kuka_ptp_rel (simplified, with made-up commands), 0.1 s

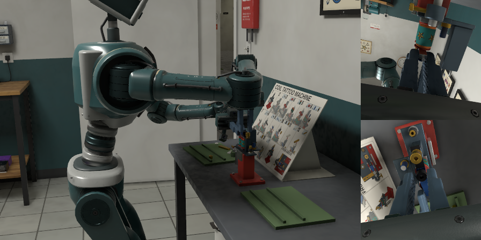R joints 85 26 -81 101 -93 98 -15, 435 -67 1027, 0 -1 -100, -100 1 0, 18. L joints 35 34 -49 100 -65 47 -68, 433 -23 1006, 1 -99 -17, 100 1 0, 9. Torso joints 443. Base. Camera -25 -1442 1379, 17 96 -22, 98 -18 -3

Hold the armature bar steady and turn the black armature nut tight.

R: PTP_REL {A1 0.15, A2 -0.03, A3 -0.07, A4 -0.06, A5 0.14, A6 0.02, A7 -11.91}
L: GRIP(6.2)
